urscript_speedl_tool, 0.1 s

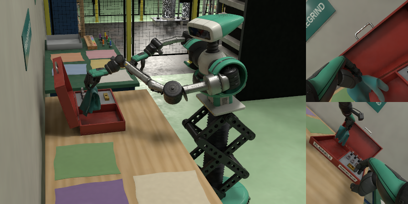R -92 752 2104, -22 97 -10, -88 -24 -41, 36, tips 15 21 124, 24 72 125, 6 73 125, -10 40 66, -21 39 60. L -322 729 1794, -37 93 -9, 90 38 24, 0, tips 14 -37 125, 23 -48 125, 6 -49 125, -10 -43 56, -22 -42 51. Base. Camera 951, 1 41 91, 100 -2 0

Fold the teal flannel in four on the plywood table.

speedl(in_tool([0.000, 0.000, 0.000, 0.00, 0.00, 0.00]), a=5) # right
rq_move(160) # right
set_thumb([0.000, 0.000, 0.000]) # right
set_index([0.000, 0.000, 0.000]) # right
set_middle([0.000, 0.000, 0.000]) # right
set_ring([0.000, 0.000, 0.000]) # right
set_little([0.000, 0.000, 0.000]) # right
speedl(in_tool([0.000, 0.000, 0.000, 0.00, 0.00, 0.00]), a=5) # left
rq_move(255) # left
set_thumb([0.000, 0.000, 0.000]) # left
set_index([0.000, 0.000, 0.000]) # left
set_middle([0.000, 0.000, 0.000]) # left
set_ring([0.000, 0.000, 0.000]) # left
set_little([0.000, 0.000, 0.000]) # left
set_base([0.000, 0.000, 0.00])
